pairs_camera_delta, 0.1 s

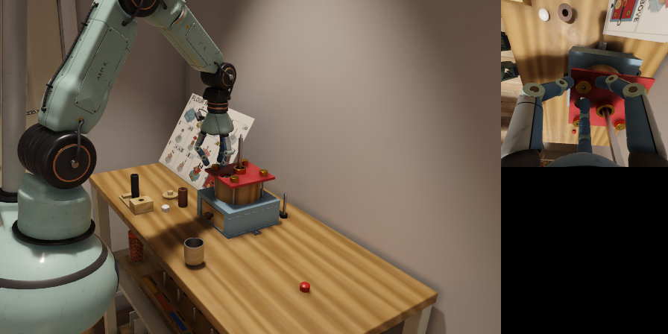R -101 -18 1312, -5 93 36, 98 -3 22, 39, tips 0 -27 147, 24 14 146, -23 14 147. Base. Camera 641, 5 -93 -36

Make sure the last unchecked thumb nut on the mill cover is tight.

position x=-1 y=+11 z=+4 rotation rx=+0.2 ry=+0.0 rz=+0.0 grip=-8 thumb thumb_x=+0 thumb_y=+6 thumb_z=+0 index index_x=-4 index_y=-2 index_z=+0 middle middle_x=+4 middle_y=-3 middle_z=+0 | base forward=+0 left=+0 turn_left=+0.0
